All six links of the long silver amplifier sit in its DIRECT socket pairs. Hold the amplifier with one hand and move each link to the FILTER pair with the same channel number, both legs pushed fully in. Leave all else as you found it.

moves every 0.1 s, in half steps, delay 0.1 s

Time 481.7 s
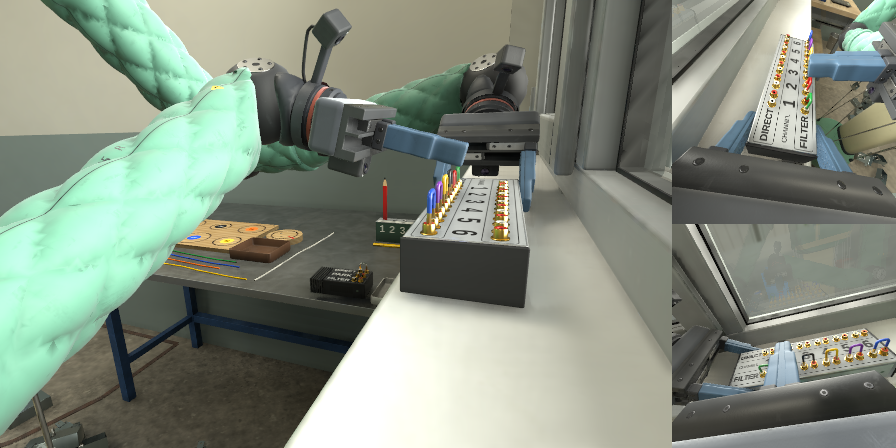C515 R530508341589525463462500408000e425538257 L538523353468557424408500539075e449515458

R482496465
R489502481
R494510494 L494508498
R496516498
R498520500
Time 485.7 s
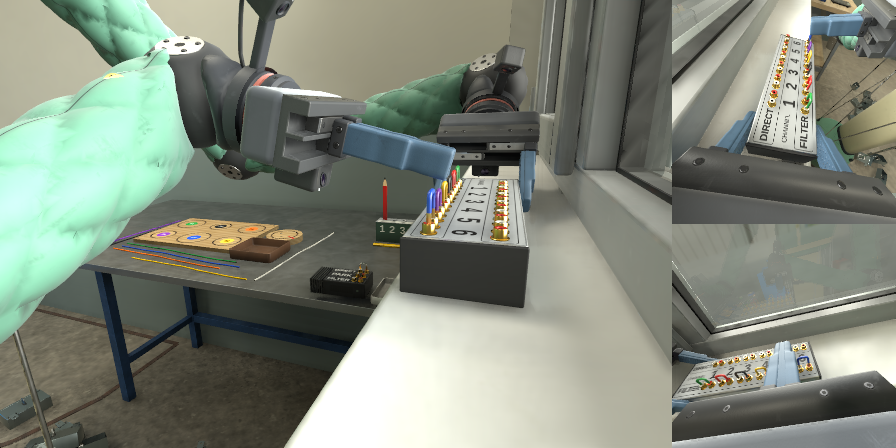C515 R519508316589526463462500408000e415540235 L538523353468557424408500539075e449515458

R491502481 L494508496
R494510494
R496516498 L494508498
R498518500
R498522498
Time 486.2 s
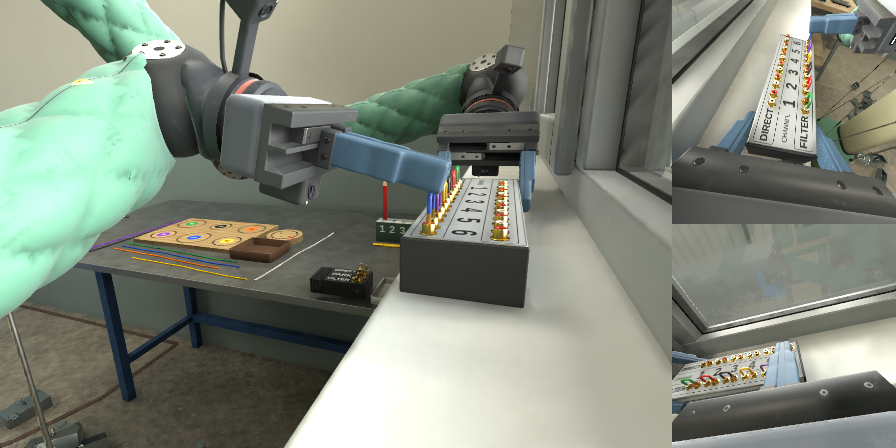C515 R518510313589525463462500408000e411540231 L538523353468557424408500539075e449515458

R498522498
hold
hold
R498492498 L494502498
R498474498 L494496498502500500520
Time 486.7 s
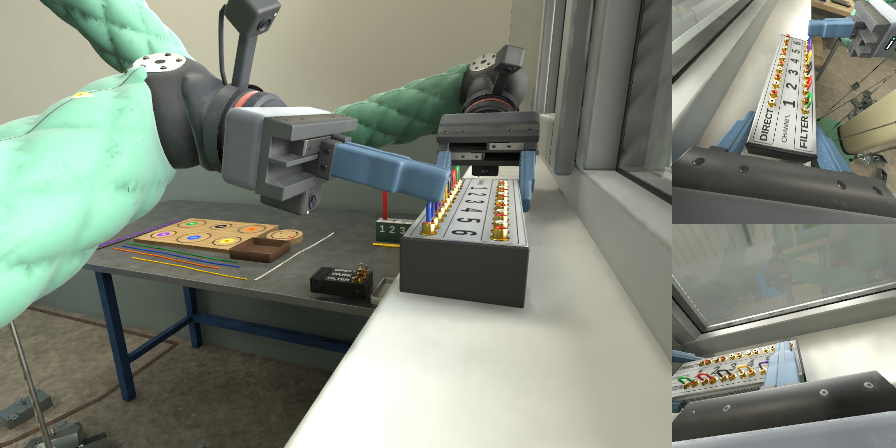C515 R518511313590524463462500408000e411540230 L538523353468557424408500539075e449515458

R498472500
R494486500
hold
R492496497500502500540 L494494496
R482494501502500504540 L491490483502500498500
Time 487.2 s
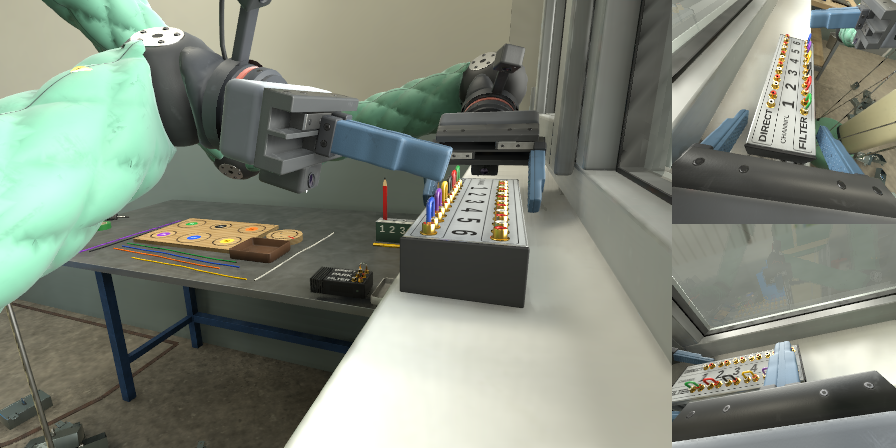C515 R518507313589526463461500408000e412540231 L538523353468557425408500539095e449514458

R468492504505500510540 L486486471
R443488506509500519540 L481484457504500496500
R423484511510500525540 L475486446506500496500
R415482512510500527540e451530571 L472492442508500497500
R417482513512500529540e423542603 L470498442508500497500
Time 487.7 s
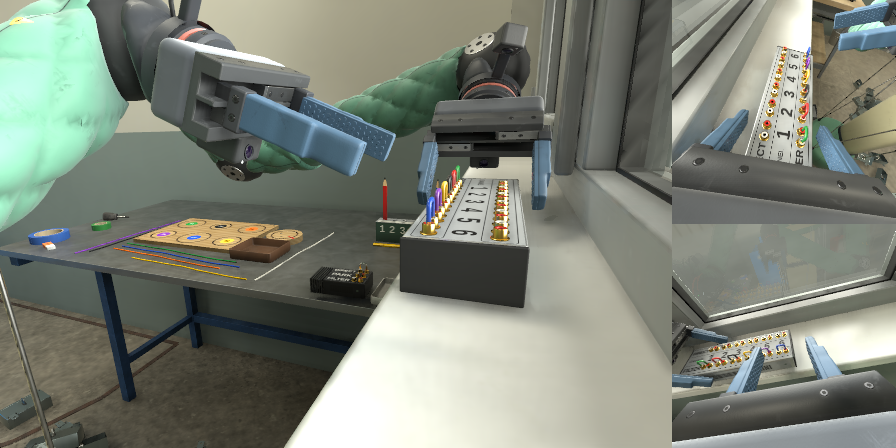C515 R505505315584541465462500408068e408543236 L534520342469561427408501539095e451515456

R433488510511500523531e421536603 L475500450
R455490507505502514500e441522582 L481500461504500498500
R478496501e469510548 L489500477
R492498497
R498500498500500500500
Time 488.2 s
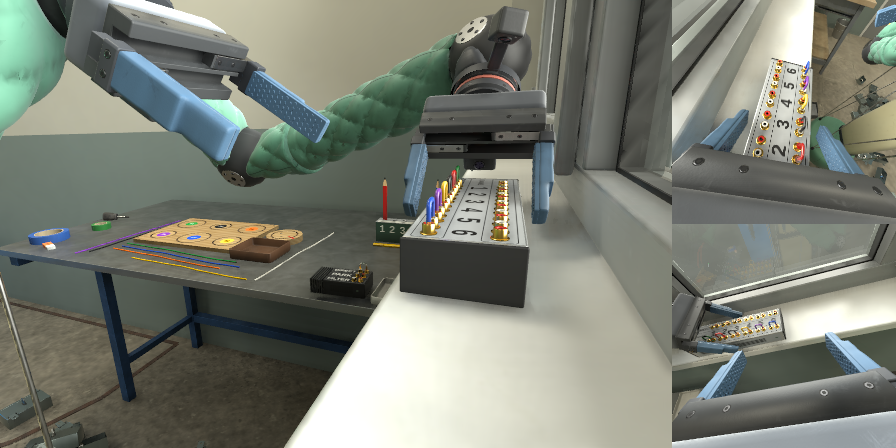C515 R492503317577556468461500408110e390550257 L529521333470564430408500539095e454517451

L498498498500500500460
R496496498 L496496498500500500460
L496496500500500500460
L496496500500500500460
L496496500500500500490
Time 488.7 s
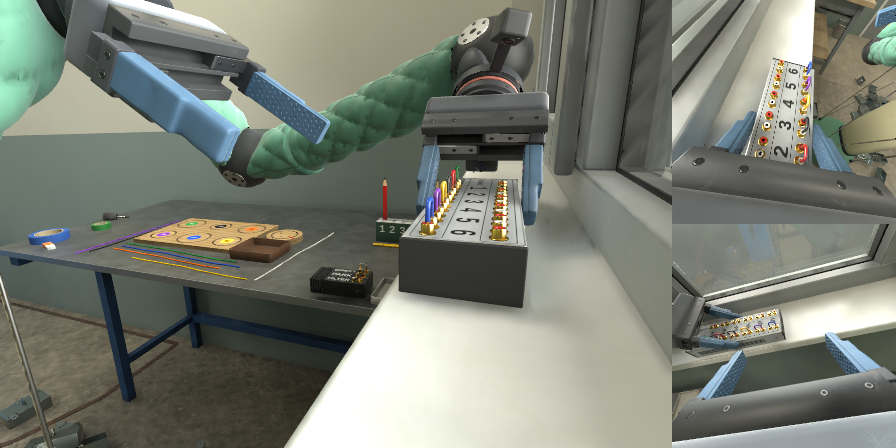C515 R492503317577556468461500408110e390551257 L529521332470564430408500539075e454518451

L498496500500500500490
L498496500500500500490
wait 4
L498492504
L497486510500496500500
L499472522500492500500e491496511
L500462534500488500500
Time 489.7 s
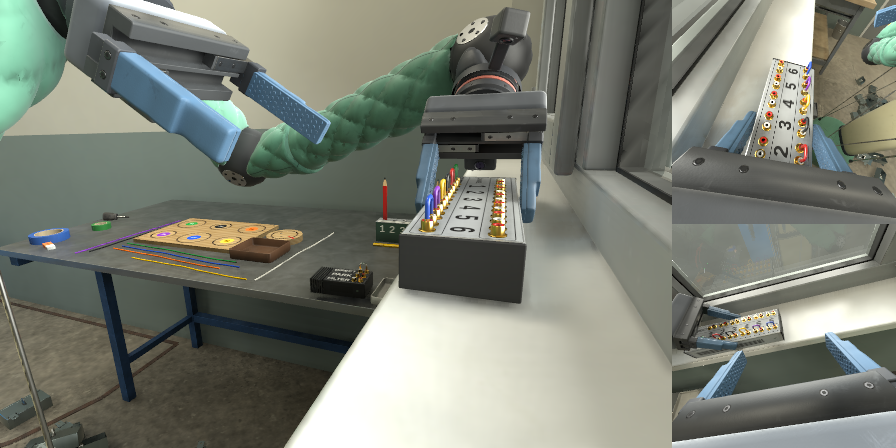C515 R493503317577556468461500408110e390551257 L529520334471564429408500538075e453517452

L497456552500482500500
L492458568498476500500
L486466587498472500500
R496498500 L482476599500468500500e415474573
L479482601500468500500e406474566
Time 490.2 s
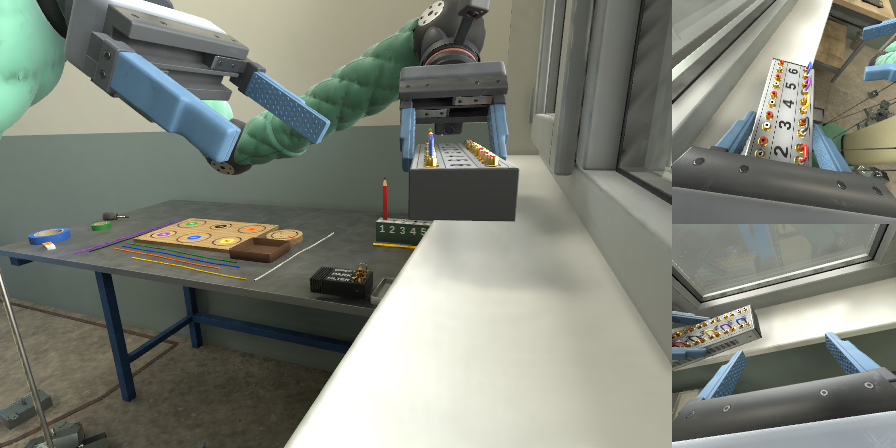C515 R492503317577556468461500408110e390551257 L528511353488564424401500516075e436510470

L477486601500468500500e400476558
L477488603500468500500e397478549
R498498496 L475490603500466500500e391486537
L475492603500468500500e390494523
L475492607500466500500
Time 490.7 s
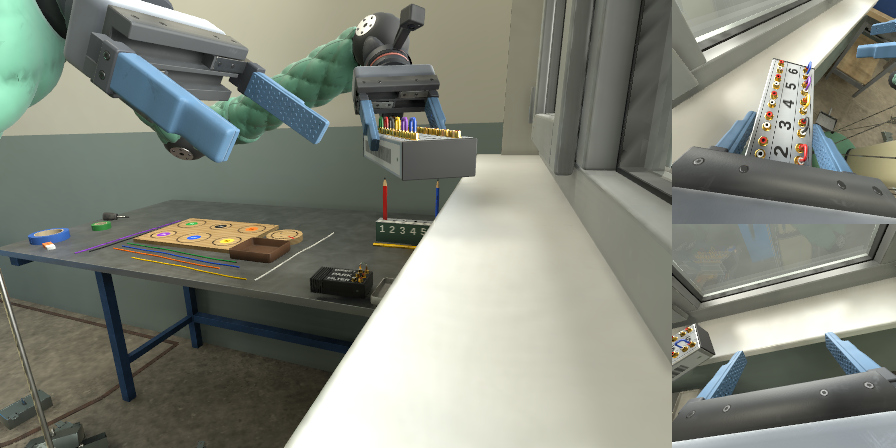C515 R492503317577556468461500408110e390551257 L523509378509564424401500488075e413505481

L477496607500466500500
L479500609500466500500
L483506609500466500500
L487510609500464500500
L491516610500464500500
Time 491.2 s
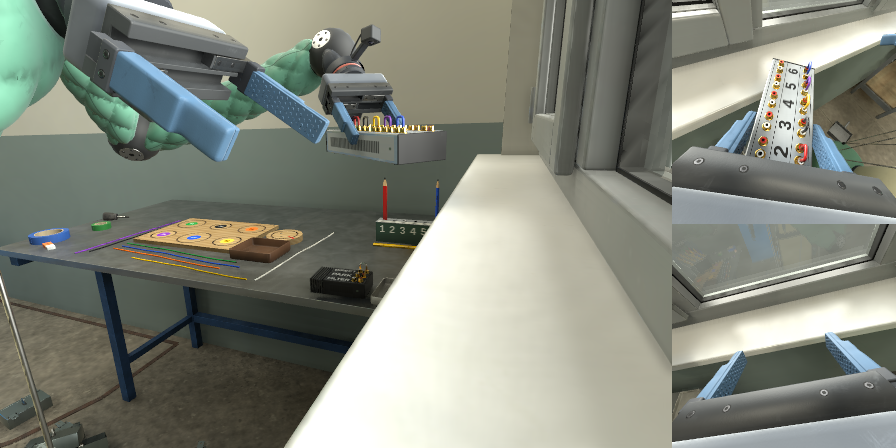C515 R492502317577556468461500408110e390551257 L518509408533564431409501458075e383505481

L495522608500464500500
L501530606498462500500
L509538603498462500500
L516548599500464500500
L522554596500464500500
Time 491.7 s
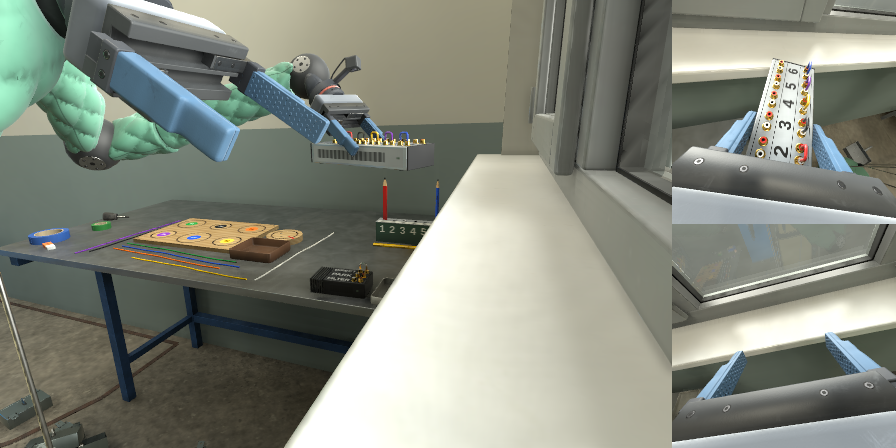C515 R492502317577556468461500408110e390551257 L518517437554564446429500429075e365509474

L528562590500466500500
L533568580500468500500
L533574572500468500500
L534580568500470498500
L530584560500474498500e526536466
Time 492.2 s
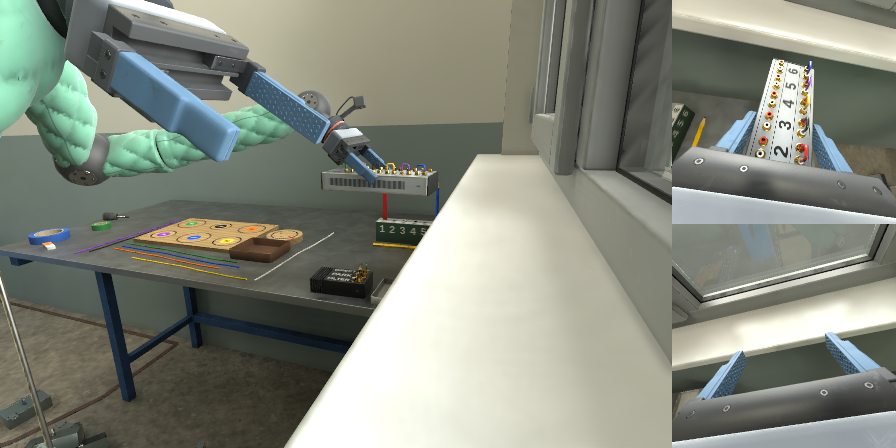C515 R493503317577556468461500408110e390551257 L526535461568565465455500411075e364517465

L527588550500478500500e528532470
L522594533500484500500e530532468
L517600519500488500500e528532466
L512596503e526528470
L508586495e526524474
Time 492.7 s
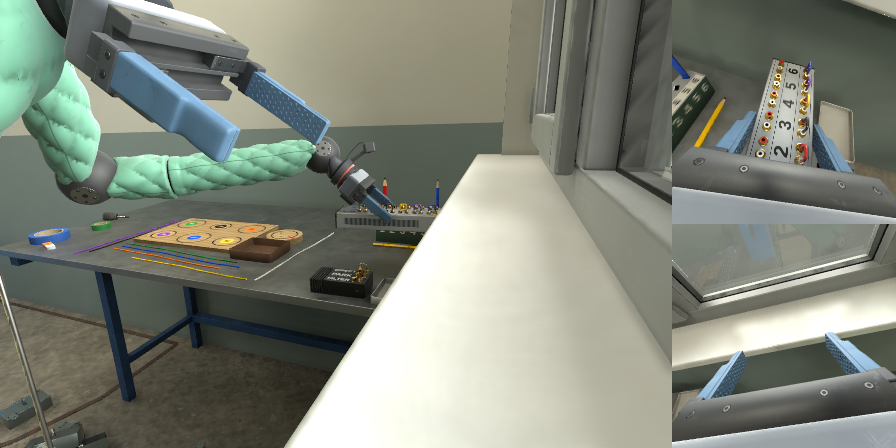C515 R492503317577556468461500408110e390550256 L533560474573564478472500404075e370526456

L507568490e523520481
L503550492e521514485
L500532494e517510491
L500516496e512506495
Le510504499
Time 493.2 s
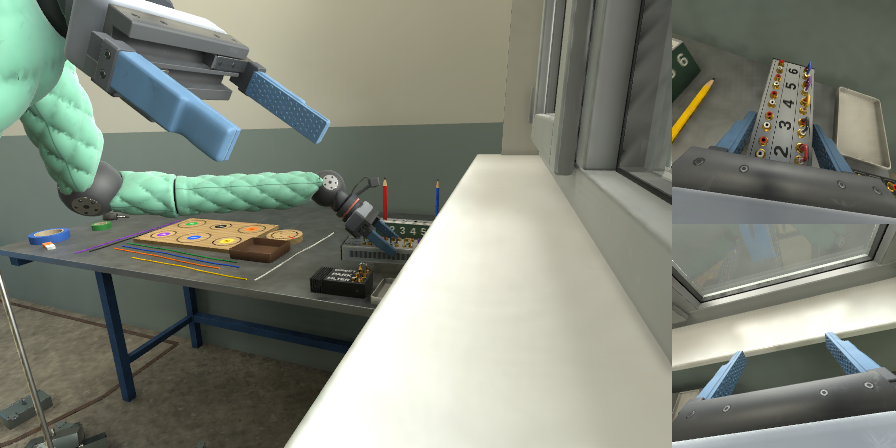C515 R493502317577556468461500408110e390550257 L535578473573565479472500404075e374530451

L496496498
hold
hold
L498504498
L498514498
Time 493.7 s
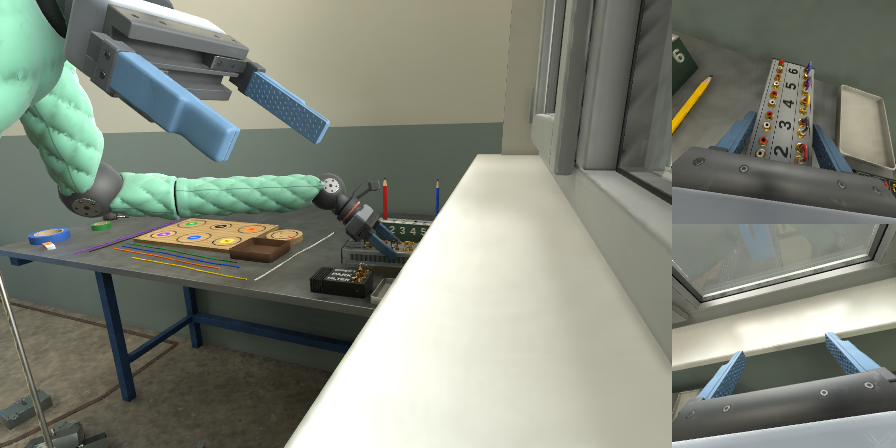C515 R492503317577556468461500408110e390551257 L536580473573565479472500404075e374530451

L496516498
L496508500
L498504500
L498502500
hold
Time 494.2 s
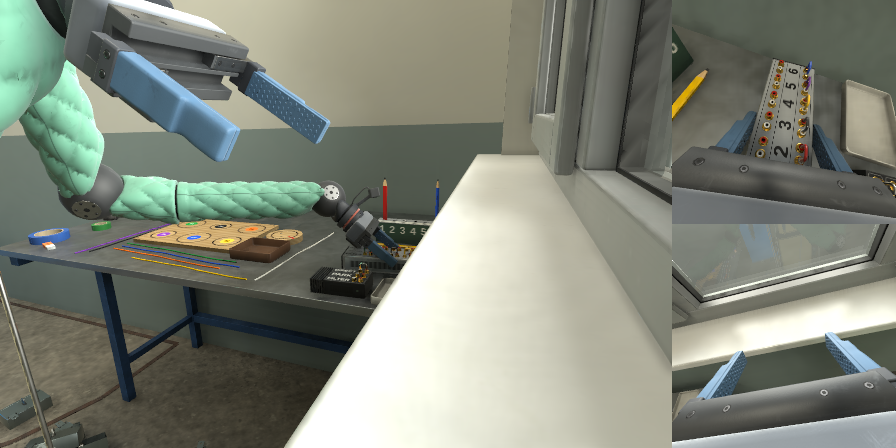C515 R492502317577556468461500408110e390551257 L536584473574564479472500404075e375531450

hold
hold
L496498498
L498498498500500500520
hold
hold
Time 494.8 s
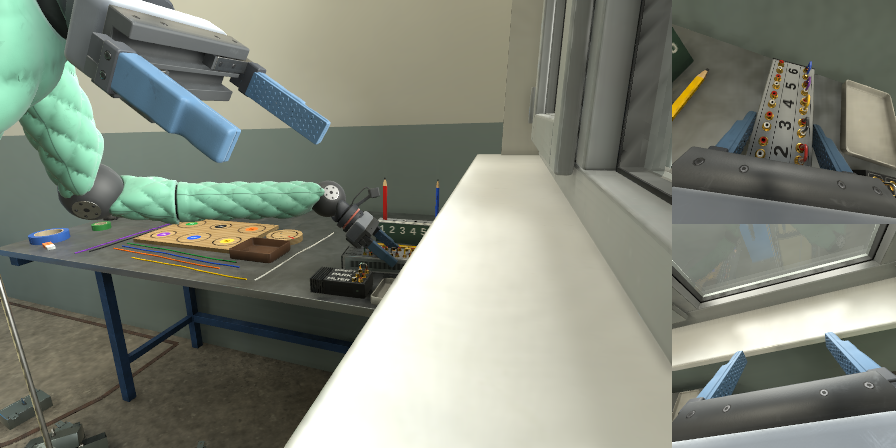C515 R493503317577556468461500408110e390551257 L536584473574564479472500404075e375531450

hold
L496492500500500500515
L486478501500500498500
L476462504500500496500
L461444510500500496500
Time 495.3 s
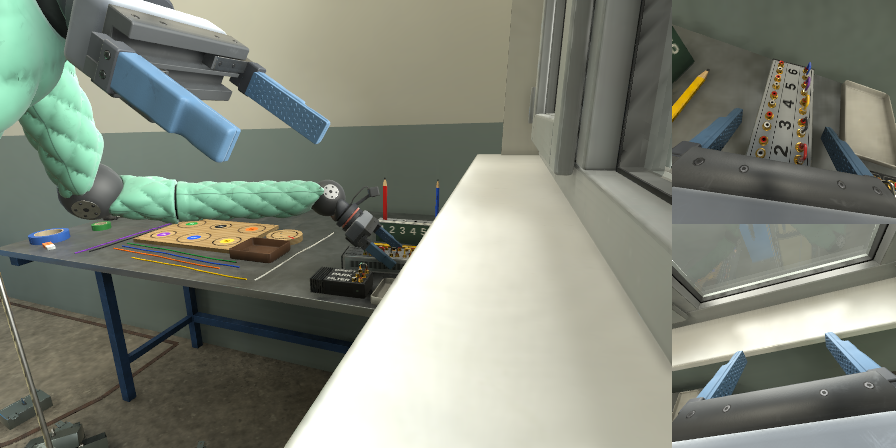C515 R493503317577556468461500408110e390551257 L535582473574564479472500404110e374531450

L453430513498500494500e453478515
L449422513497500492500
L449422513497500492500
L449422513498500494500
L451426513498500494500
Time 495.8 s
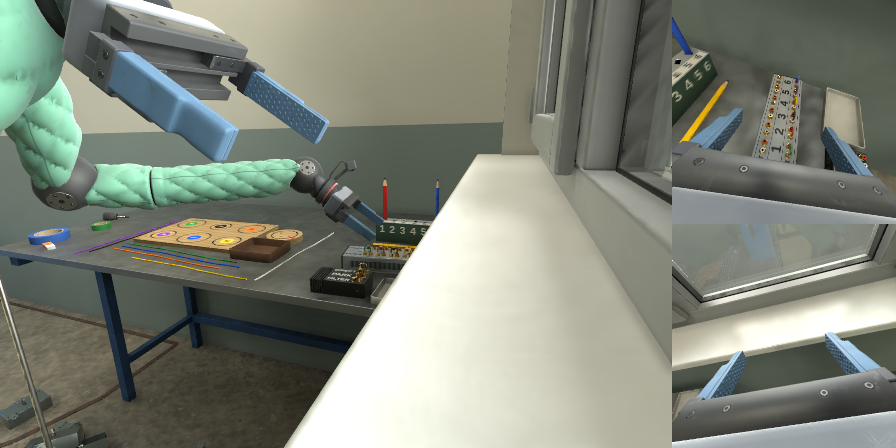C515 R492502317577556468461500408110e390551257 L523565477577559478472500404110e360526452

L459438511498500494500
L472456506
L484474503
hold
L498496498500500498500
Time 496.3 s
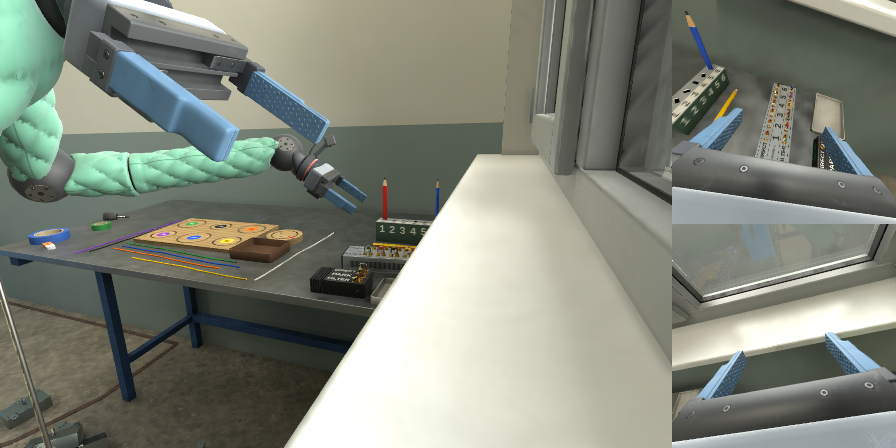C515 R492502317577556468461500408110e390550257 L514551479579557478473500404110e350522452

hold
hold
hold
L496496500
hold
hold
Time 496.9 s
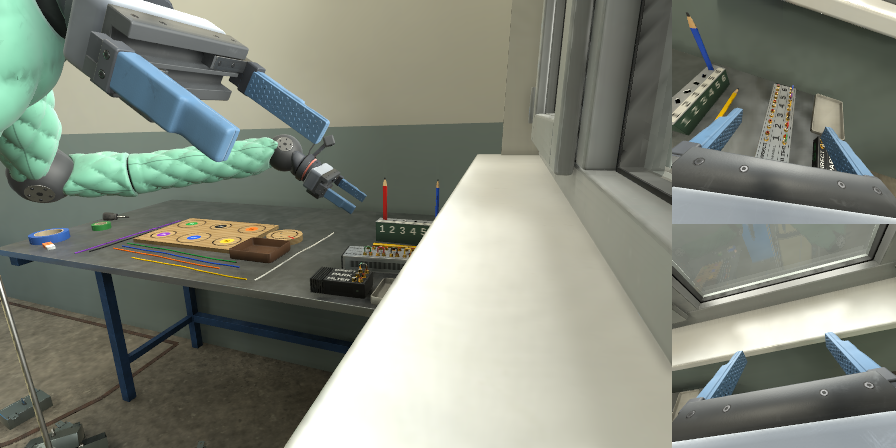C515 R492503317577556468461500408110e390550257 L514551479580556478473501404110e350522452

hold
hold
hold
L498496498
hold
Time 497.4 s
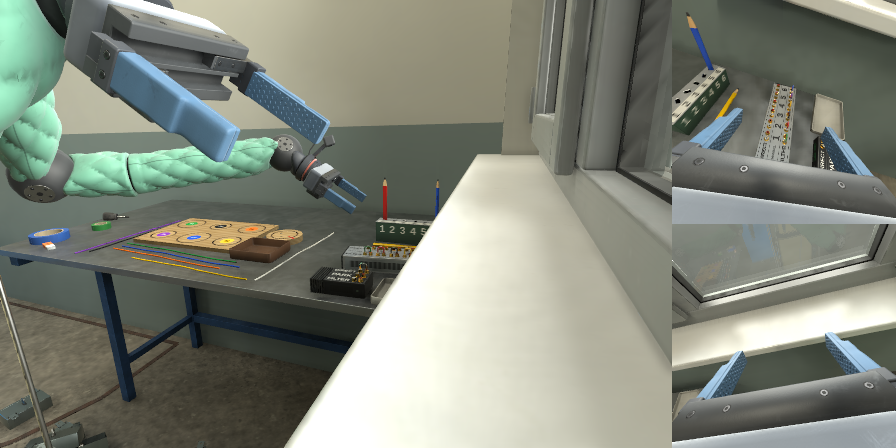C515 R492503317577556468461500408110e390550257 L514551479580556478473501404110e350522452

hold
hold
hold
hold
hold
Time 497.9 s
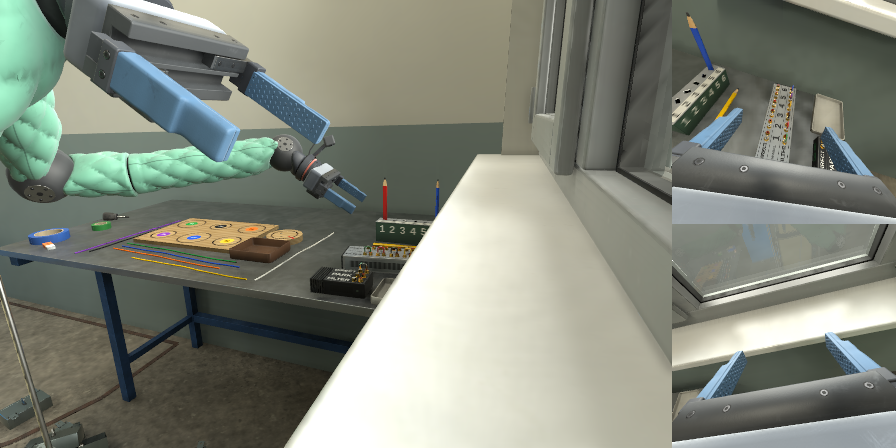C515 R492503317577556468461500408110e390550257 L514551479580556478473501404110e350522452

done
